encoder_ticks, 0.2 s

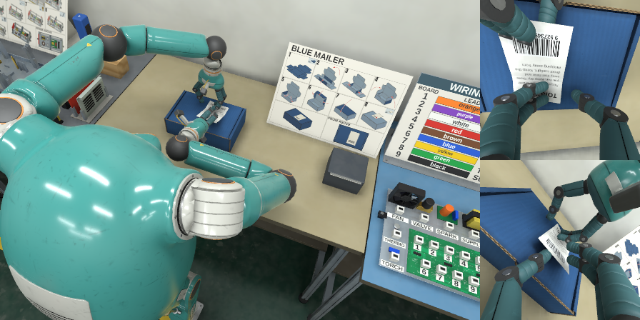R joints 54 29 -71 124 -18 -97 119, 459 -18 912, 92 7 -39, 35 -59 73, 23, tips 0 -22 145, 12 18 146, -12 18 146. L joints 102 22 -91 59 97 -82 -32, 548 16 895, 0 11 -99, -2 99 11, 34, tips 0 26 146, 12 -25 147, -12 -25 146. Torso joints 473. Base. Camera -243 -363 1734, 57 17 -80, 36 -93 5
2661,2375,1236,3464,1840,939,3398,23,0,-22,145,12,18,146,-12,18,146,3210,2300,1016,2718,3156,1119,1680,34,0,26,146,12,-25,147,-12,-25,146,473,0,0,2048

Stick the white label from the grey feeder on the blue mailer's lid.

2623,2365,1261,3464,1813,956,3469,19,0,-18,145,12,18,147,-12,18,146,3209,2293,1013,2709,3155,1116,1678,40,0,26,146,12,-30,148,-12,-32,148,472,0,0,2048
